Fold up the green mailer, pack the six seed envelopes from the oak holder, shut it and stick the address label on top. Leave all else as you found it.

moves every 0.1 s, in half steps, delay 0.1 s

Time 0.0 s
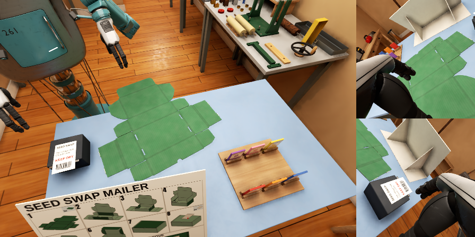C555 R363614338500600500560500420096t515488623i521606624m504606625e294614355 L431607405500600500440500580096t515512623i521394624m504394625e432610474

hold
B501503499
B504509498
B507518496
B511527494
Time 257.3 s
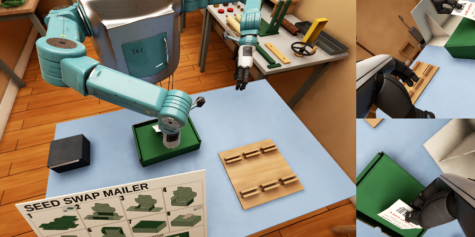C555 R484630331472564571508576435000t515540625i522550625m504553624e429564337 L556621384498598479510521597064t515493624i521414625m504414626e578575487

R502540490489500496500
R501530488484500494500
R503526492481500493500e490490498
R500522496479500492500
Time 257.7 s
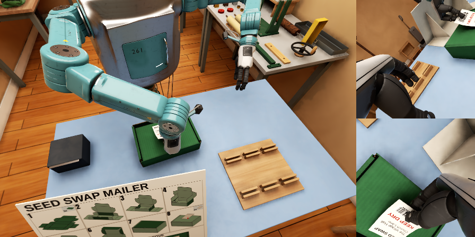C555 R485638329474572564510568428000t515540625i522550625m504553624e428565337 L556621384498598479510521597064t515493624i521414625m504414626e578575487

R500520500474500492500
R497520503472500491500
R499518507474500492500
R498512505484500494500
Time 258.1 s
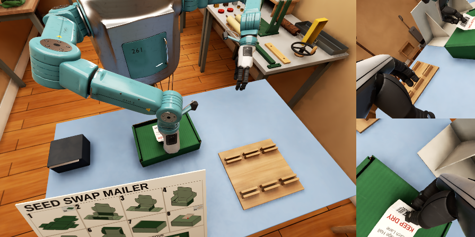C555 R485642329479584550514553416000t515540625i522550625m504553624e424561336 L556621384498598479510521597064t515493624i521414625m504414626e578574487

R499506503491500495500
hold
hold
R499502507478500495500t502511497i499493497m501497499
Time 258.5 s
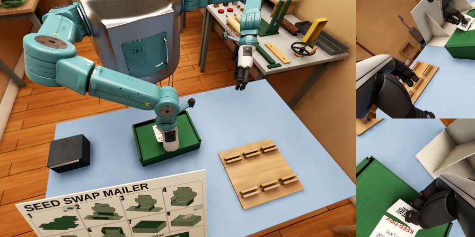C555 R485643329481587546515549414000t515540625i522549625m504553624e423560336 L556621384498598479510521597064t515493624i521414625m504414626e578574487

R498500514457500487500t501504499i499498499m500499499
R495500522446500483500t501500500i500501500m500501500e496470506
R494506525443500482500t501500500m499500500e503492503
R487514525441500481500t500499500i500501501m500501500e520508504
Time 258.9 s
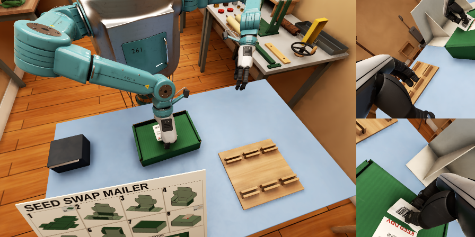C555 R485642331492599512519513403000t515537625i521550625m504554624e422554337 L556621384498598479510521597064t515493624i521414625m504414626e578575487

R484518523443500480500i500502501e524532500
R486522517459500486500t501497499i500505500m500505500e520548495
R492522510477500493500t501492498i500512498m500511500e513544494
Rt501486498i500517497m500515501
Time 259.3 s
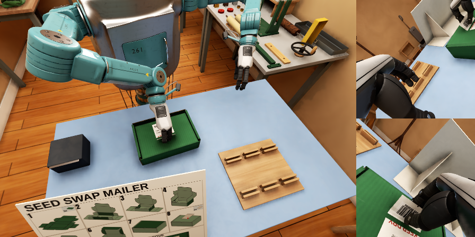C555 R483643333504598481518480404007t514536624i522558626m503559624e426559337 L556621384498598479510521597064t515493624i521414625m504414626e578575487

Rt502483499i500518497m501511501
Rt501480501i499517498m501504501
Rt500479503
Rt499484504i499511501m500501500
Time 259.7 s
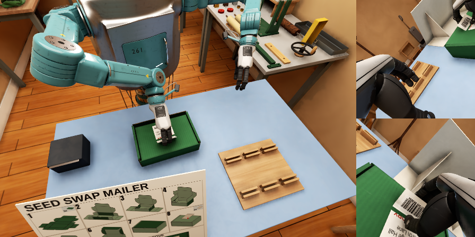C555 R483644333504598480518479404025t516531620i521573622m504569625e426560337 L556621384498598479510521597064t515493624i521414625m504414626e578575487

Rt499496503i500500502m500499499
R498510501t500501502i500494502m500498499
R498510496t499499502m500499500
R501510487503500503500t499492503i500499501m500505501
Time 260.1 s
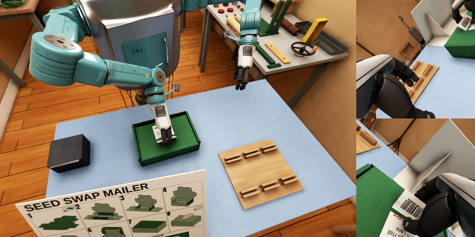C555 R483644333504598480519480404025t516530622i521573625m504568625e425560336 L556621384498598479510521597064t515493624i521414625m504414626e578575487

R501510482t499484503i500507501m500511501
R500512480503502503500t500491501i500502500m500505500
R501514482504502505500t500486501i500505500m500507500
R501514482504500505500t500490501i500499500m500501500
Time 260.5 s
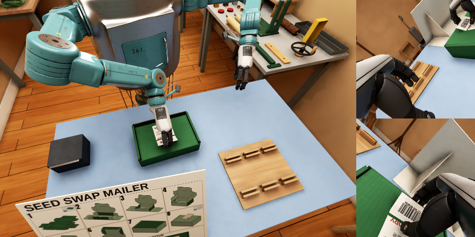C555 R484643330503599484518484403041t515520624i521576625m504576625e423559336 L556621384498598479510521597064t515493624i521414625m504414626e578575487

R499514483503500503500t500486500i500506500m500506500
R497514484t500481500i500510500m500510500
R498514490t500478499i500512500m500512500
R498514496499500503500t500480499
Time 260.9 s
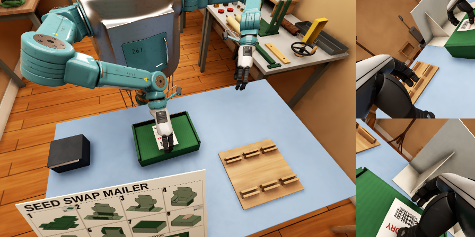C555 R484643327503599486518486403062t516509624i521586626m504586625e422559335 L556621384498598479510521597064t515493624i521414625m504414626e578575487

Rt500481498i500504500
Rt500484498
hold
Rt499492499
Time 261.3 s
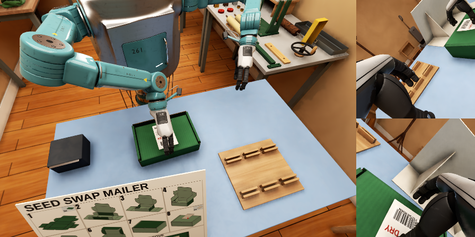C555 R484643327502599487519487403079t516496624i521590626m504590625e421559335 L556621384498598479510521597064t515493624i521414625m504414626e578575487

R497512503499500503500t499495499
R496500506502500504500t499497499
R495486509504496505500t499499499
R495482522511488504500t500505500
R492494541516480502500t500509501e477484497
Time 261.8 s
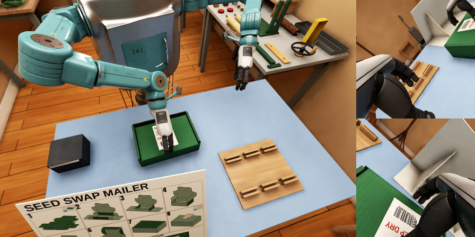C555 R484641329500600491521491403081t515494623i521590626m504590625e419557335 L556621384498598479510521597064t515493624i521414625m504414626e578575487

R491508539513482501500t500508501
R494516525509488500500
R499524512
R500526504503498501500t500501500
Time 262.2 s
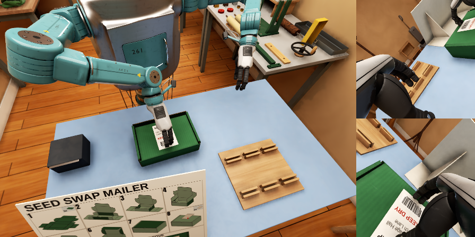C555 R482643336500600499532499405073t515502624i521590626m504590625e417558334 L556621384498598479510521597064t515493624i521414625m504414626e578575487

R501518502
hold
hold
Rm501501501
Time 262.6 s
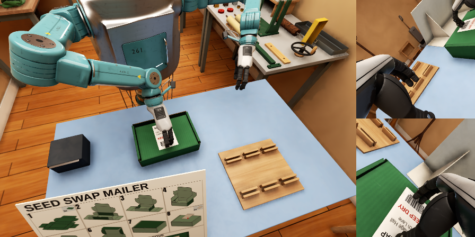C555 R483644336501600498532498405072t515503624i521590625m504589625e418558334 L556621384498598479510521597064t515493624i521414625m504414626e578575487

Rm501502501
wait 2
R498512501i501501500
R498508501m501502502
R500500500m501502502
R501492502
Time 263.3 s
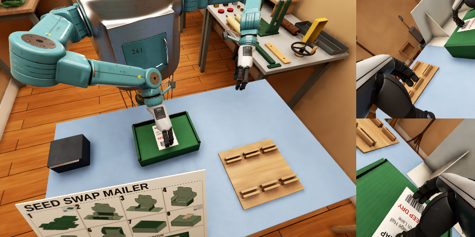C555 R482644336501600498532498405072t515503624i521591625m504590625e417558334 L556621384498598479510521597064t515493624i521414625m504414626e578575487

R500478500m501502501
R500464500e492472506
R500472500m499499499
Ri499499500
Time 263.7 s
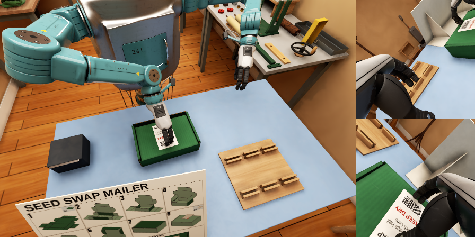C555 R482639337500600500532500405073t515503624i522591625m505592626e416554335 L556621384498598479510521597064t515493624i521414625m504414626e578574487

hold
hold
R497464499
R492432497499498498500
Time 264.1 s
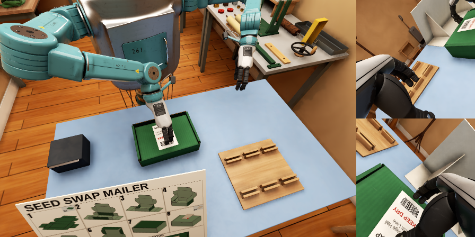C555 R482639337500600500532500405072t515503624i521590625m504591626e416554335 L556621384498598479510521597064t515493624i521414625m504414626e578574487

R468434492497490497500e439456506
R437454487495478498500t500504500i500498500m500497500e402470502
R407474478494470496500t500505501m500499500e359490504
R387486474492464493500t501513500i500493500m500496499e328512518
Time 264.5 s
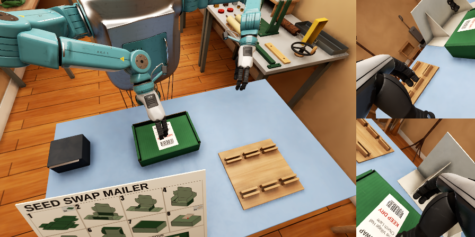C555 R473625334502600497543497410069t515505624i521589625m504589626e394546336 L556621384498598479510521597064t515493624i521414625m504414626e578575487

R380492473490460493500t500504500i500496500m500496500
R381490474490460493500t500506500i500496500m500497500
R391492477493464494500t500515498i500489499m500492499
R402494478493468494500t499500500i500497500m500496500
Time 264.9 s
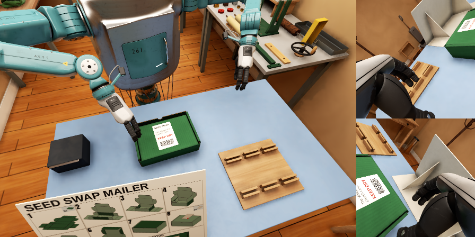C555 R448623328509599492566488426057t515513624i521584625m504585625e354557349 L556621384498598479510521597064t515493624i521414625m504414626e578575487

R410494479493468494500t500505500i500496500m500496500
R410494479493468494500t500494501i500502501m500498501e409628609
R411496478493470494500t500497500e440600601
R434498484495480498500m500499500e467548568
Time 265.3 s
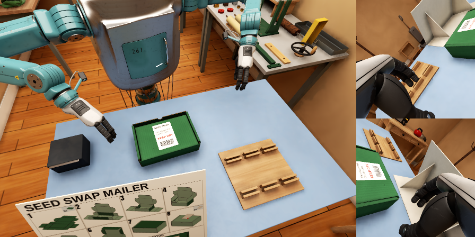C555 R429622324517598490580481443048t515517625i521579626m504580625e333581372 L556621384498598479510521597064t515493624i521414625m504414626e578575487

hold
R497500497499498503500
hold
hold
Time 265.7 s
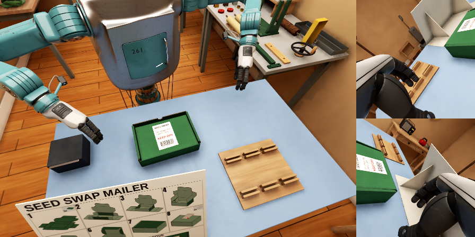C555 R424621323518598489584479449050t515514624i521580626m504579625e332583375 L556621384498598479510521597064t515493624i521414625m504414626e578575487

hold
hold
hold
hold
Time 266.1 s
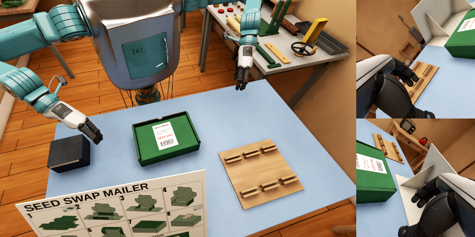C555 R424621323518598489584479449050t515514624i521580626m504579625e332583375 L556621384498598479510521597064t515493624i521414625m504414626e578575487

hold
hold
hold
hold
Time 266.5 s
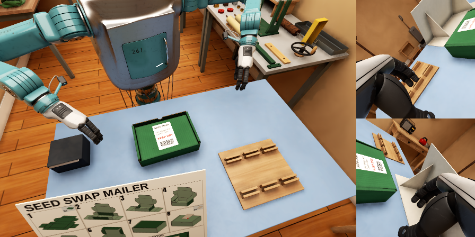C555 R424621323518598489584479449050t515514624i521580626m504579625e332583375 L556621384498598479510521597064t515493624i521414625m504414626e578575487

done
